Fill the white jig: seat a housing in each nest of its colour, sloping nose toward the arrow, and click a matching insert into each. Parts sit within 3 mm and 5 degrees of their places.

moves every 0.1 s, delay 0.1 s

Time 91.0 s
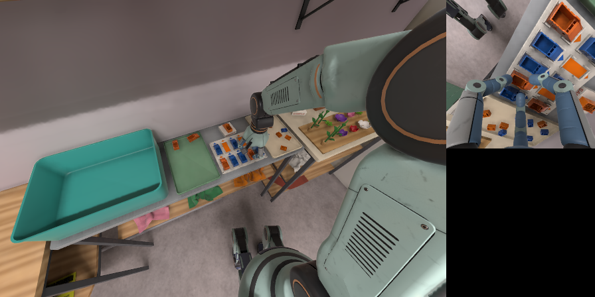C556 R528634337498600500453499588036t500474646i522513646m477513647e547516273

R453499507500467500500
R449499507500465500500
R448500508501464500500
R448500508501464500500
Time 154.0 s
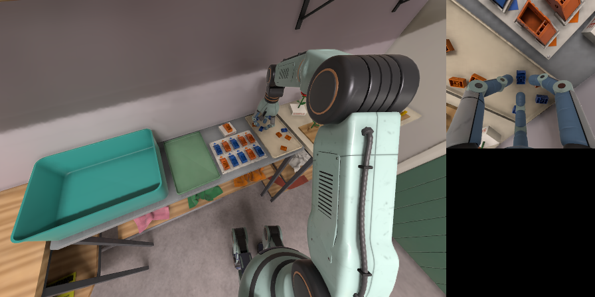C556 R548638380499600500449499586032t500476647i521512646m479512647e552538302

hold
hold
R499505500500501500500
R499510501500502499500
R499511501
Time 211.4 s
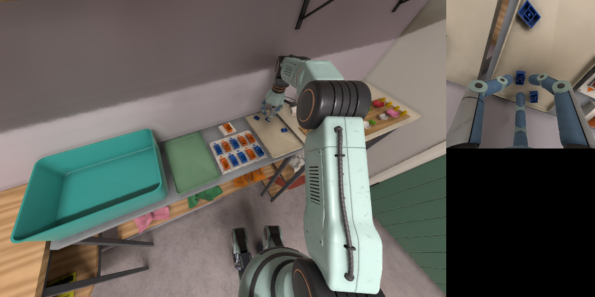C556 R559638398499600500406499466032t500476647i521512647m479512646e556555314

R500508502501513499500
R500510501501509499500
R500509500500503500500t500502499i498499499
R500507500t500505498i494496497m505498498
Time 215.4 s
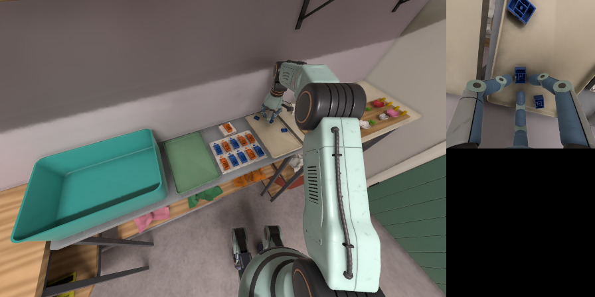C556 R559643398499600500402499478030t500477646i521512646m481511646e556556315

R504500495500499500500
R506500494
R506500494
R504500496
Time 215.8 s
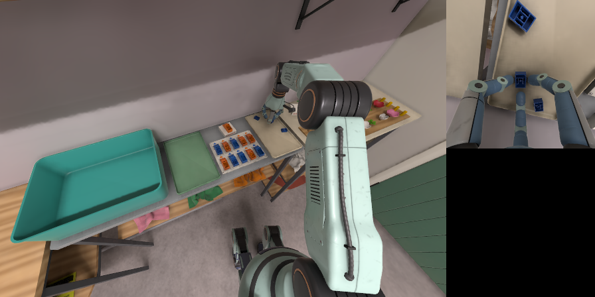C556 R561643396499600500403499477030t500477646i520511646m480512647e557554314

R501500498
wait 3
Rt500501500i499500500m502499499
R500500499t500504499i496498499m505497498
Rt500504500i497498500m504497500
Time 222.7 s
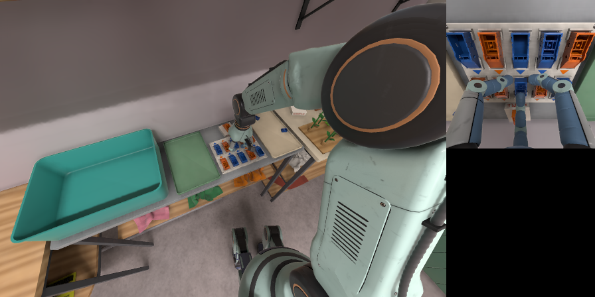C556 R516639347496599510401495511031t500477646i521512646m479512646e542520280

R500510499
R499512500
R500514499m499501502
R501517499
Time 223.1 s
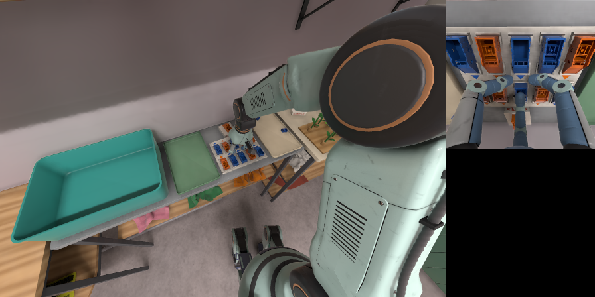C556 R516641347495599511401494511030t500477646i521512646m481510643e542521281

R501516498m498503505
Rm496503507
R501515496m495504508
hold
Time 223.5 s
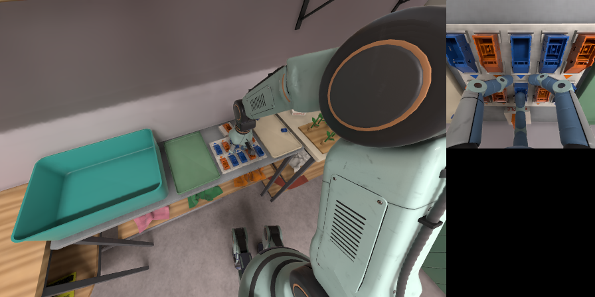C556 R515642348495599513401493511029t500477646i521512646m482510642e542521282

R501514497m494505509
R501509497m494506509
R501502497m493506509
R501497498m492507508
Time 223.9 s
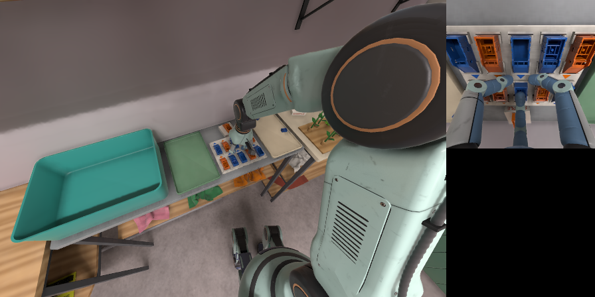C556 R516640347495599512401494511030t500477646i521512646m481511647e542520280

R500492500
R502491502498502500500
R506491503498506500500t500496501i503502501m499501498
R516493509498515501500i503502500m502498495
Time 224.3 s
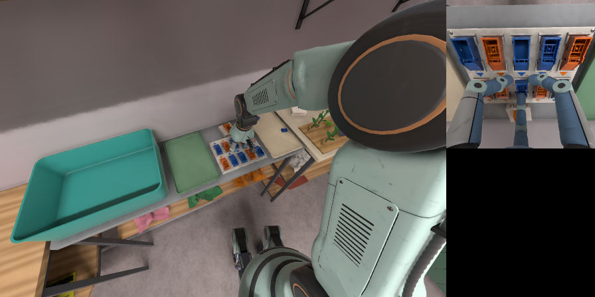C556 R517637347496599509401494515037t500476646i521512646m474516652e543519279

R526495515498524502500t500497500m502497495
R537497519497533502500i501501500m501498497
R544498523496540502500
R546499524496543501500
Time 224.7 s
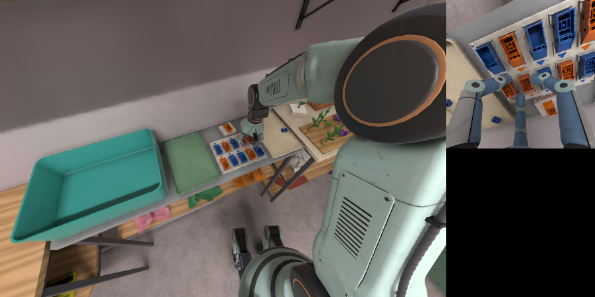C556 R529635354496600507414493551038t500473646i524513647m476514647e546520281

R547500525497544501500
R546501524497542501500
R546502524497543500500
R545502525498543500500
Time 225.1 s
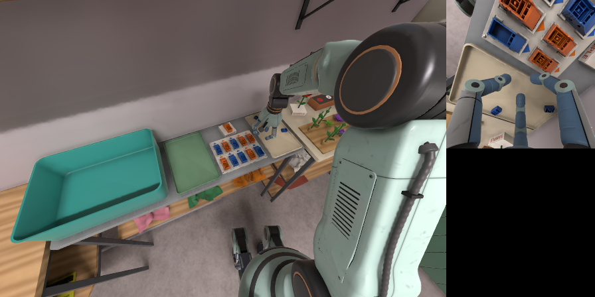C556 R549635365497600503463496593038t500473646i524514647m476514647e551525289

R543502524498540499500
R537503520498534499500
R529504515499527499500
R518504509500518499500
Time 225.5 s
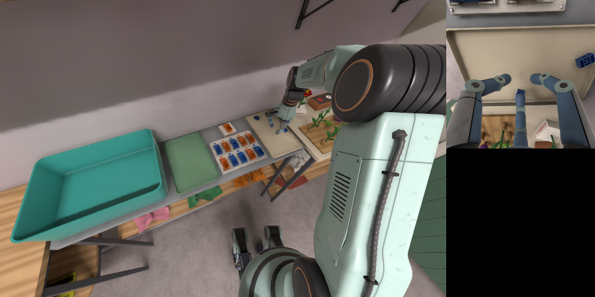C556 R566636374498600500518500598038t500473646i524514647m476514647e558533297

R510504505500510499500
R504503503
R501501501
hold
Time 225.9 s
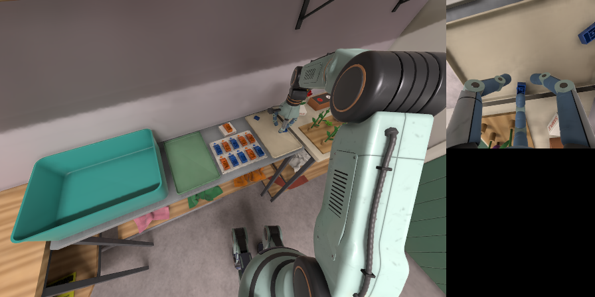C556 R570638377499600500531500595038t500473646i524514647m476514647e560536300

hold
hold
R500504501
R500508501
R500509500
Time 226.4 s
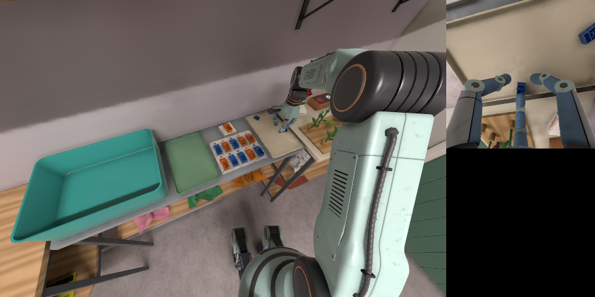C556 R570638377499600500531500595038t500473646i524514647m476514647e560536300

R500508499
R500505500
R500502500
hold
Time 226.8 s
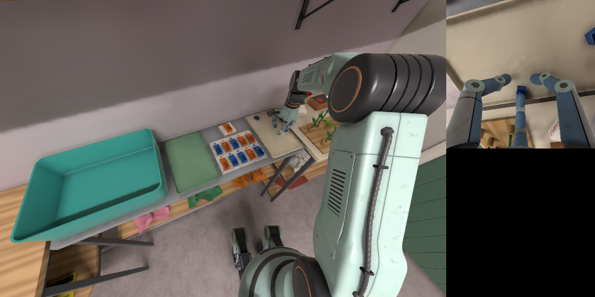C556 R570641377499600500531500595038t500473646i524514647m477513647e560537302

hold
R497501500
R494501501500501500500
R490501501
R487501501
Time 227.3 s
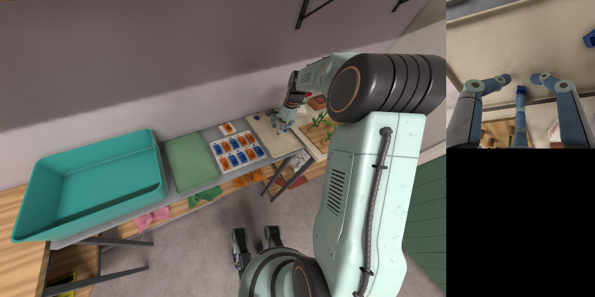C556 R568641377500600500532500595038t500473646i524514647m477513646e559537302

R486501501
R486501502500500501500
R489501502
R493501501
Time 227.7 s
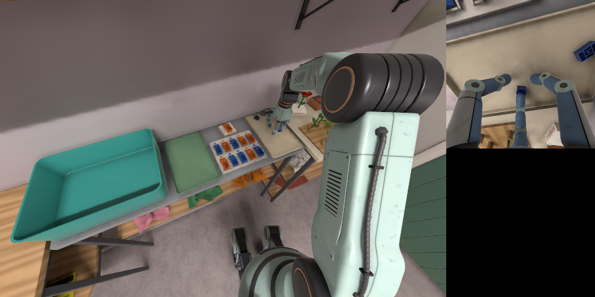C556 R562641378499600500532500595038t500473646i524514647m477513646e557537302

R496499500
R499496500
R501493500
R504491501500501500500
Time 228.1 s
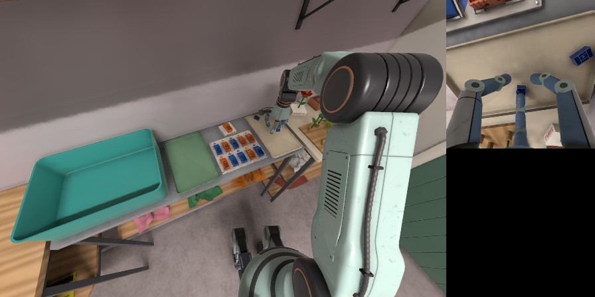C556 R561640377499600500532500595038t500473646i524514647m476513647e557537301

R511493502500503500500
R517495503500505500500t500501500m501500500
R517499503500504500500t500503499i495497498m505497498
R512502502500503500500t500503500i497498500m503499500
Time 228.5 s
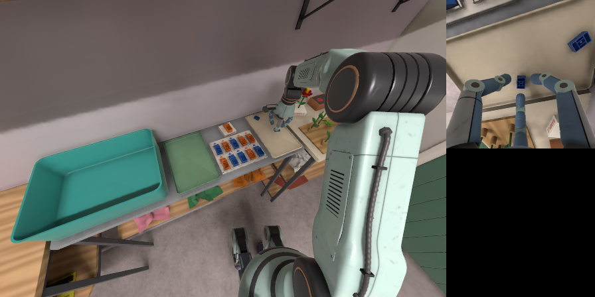C556 R567638379499600500537500593036t500474646i523513646m478513646e559537301

Rt500502500i496498499m504498499
Ri500500501m500500501
R500500500t500502499i497498499m503498499
Rt500500501i501500501m499500501
hold
Rt500499501m498501501
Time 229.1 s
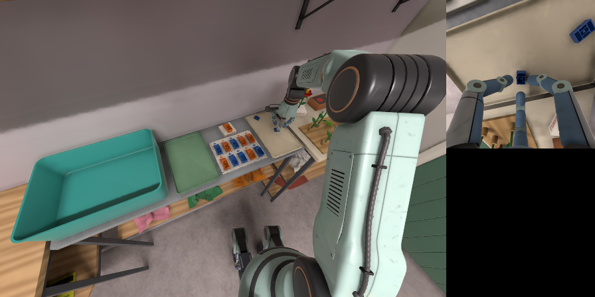C556 R569638379499600500538500592032t500476647i521512647m480512647e560537302

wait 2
R500504500500502500500
R500509500500504499500
R499510501
R499509501500501500500t500501499i498499499m501499499
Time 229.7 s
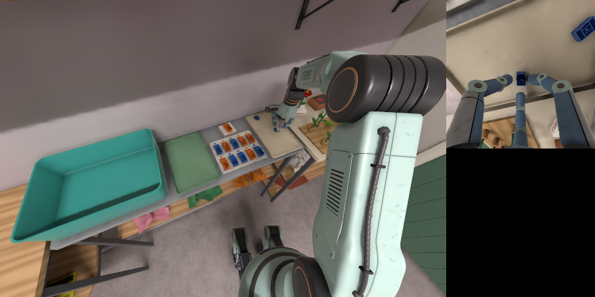C556 R569640379499600500541500591032t500476647i521512647m479512647e560538302

R500507500t500505498i494497498m506497498
R501505499t500501500i499500500m501500500
R500503500t500503500i496498499m504498499
Rt500499501i502501501m499501501
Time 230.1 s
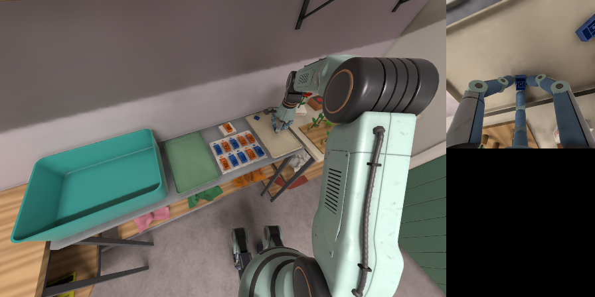C556 R568643379499600500542500591025t500479646i517510646m482510646e560539303

R500500500
Rt500504501i497498501m503498501
Rt500505500i496498500
Rt500505500i495497500m504497500
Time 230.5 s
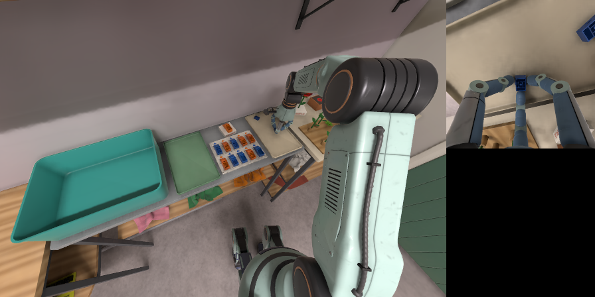C556 R568643379499600500542500591023t500480647i517510647m483510647e560539303

Rt500502498i497498498m503498498
Rt500504498i495497497m505497497
hold
hold
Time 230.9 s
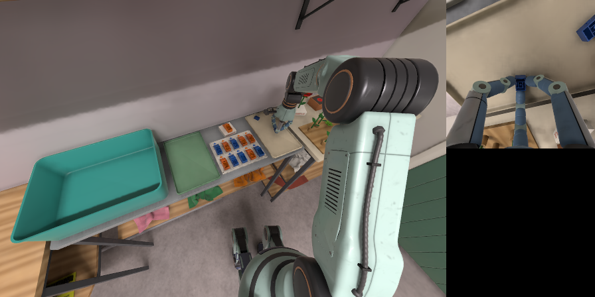C556 R568643379499600500541500591020t500482646i516509647m485509646e560539303

R500495500
R499490499500499500500
R495484495501495501500
R489482490501488501500
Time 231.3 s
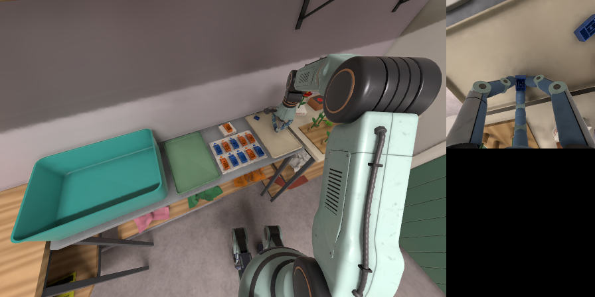C556 R568641379499600500541500591020t500482647i515509646m485509646e560538303

R480483481502477502500i495497498
R471487472503467502500
R466492467504461502500
R464495465504459502500
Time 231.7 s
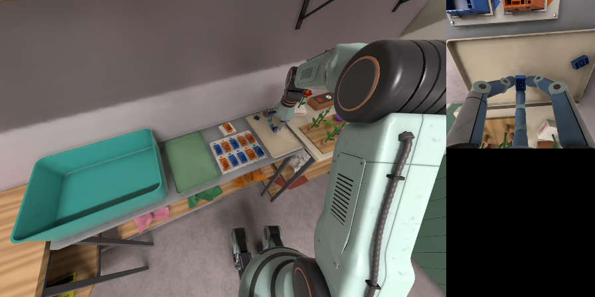C556 R560635371497600503510497599020t500482647i515509646m485509646e556529294

R463497465505458502500
R462498464505457502500
R463499464506457501500
R463500465507459501500
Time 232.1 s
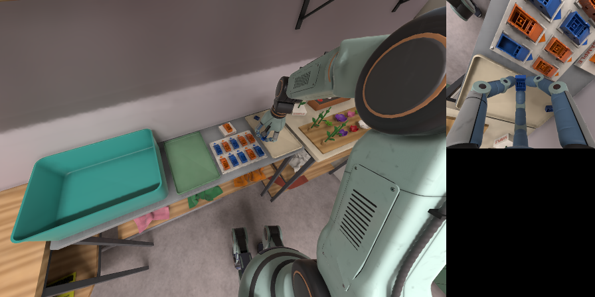C556 R544633355491599508450489586020t500482647i515509646m485509646e552520281

R464501466507460500500
R466502468507462500500
R471503473506466500500
R477503478505473500500
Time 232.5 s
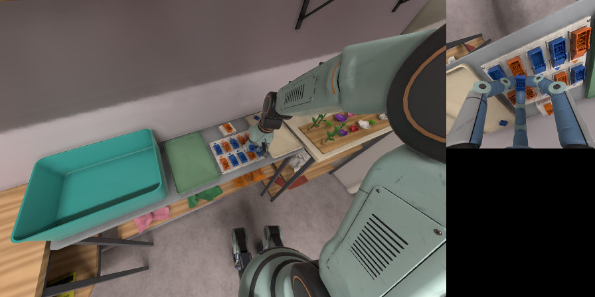C556 R529634341485598512411481541020t500482647i515509646m485509646e550514270

R485503486503484500500
R492504493502491500500
R497503497
R499501500500499500500
